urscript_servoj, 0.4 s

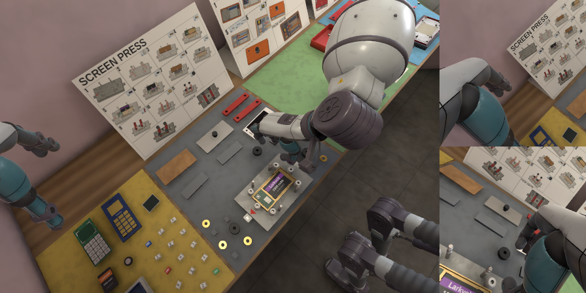R joints 136 11 -96 125 62 -95 113, 544 175 77, -1 1 -100, 100 2 -1, 33, tips 23 21 138, 24 95 139, 9 55 92. L joints 20 107 31 89 113 -67 -10, 703 582 326, 0 0 -100, -95 30 0, 119, tips 21 14 152, 30 -130 154, 6 -130 154. Torso joints 280. Camera 395 442 648, 41 -26 -88, -68 -72 -10
servoj([2.3754, 0.1901, -1.6736, 2.1777, 1.0827, -1.6561, 1.9730]) # right
rq_move(184) # right
set_thumb([0.023, 0.021, 0.138]) # right
set_index([0.024, 0.095, 0.139]) # right
set_middle([0.009, 0.055, 0.092]) # right
servoj([0.3541, 1.8758, 0.5350, 1.5497, 1.9802, -1.1748, -0.1816]) # left
rq_move(0) # left
set_thumb([0.021, 0.014, 0.152]) # left
set_index([0.030, -0.130, 0.154]) # left
set_middle([0.006, -0.130, 0.154]) # left
set_torso([0.280])

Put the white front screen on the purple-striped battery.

servoj([2.3436, 0.3610, -1.7418, 2.1256, 0.9879, -1.5161, 1.7912]) # right
set_thumb([0.024, 0.021, 0.138]) # right
servoj([0.3533, 1.8781, 0.5351, 1.5485, 1.9809, -1.1754, -0.1816]) # left
set_thumb([0.021, 0.013, 0.152]) # left
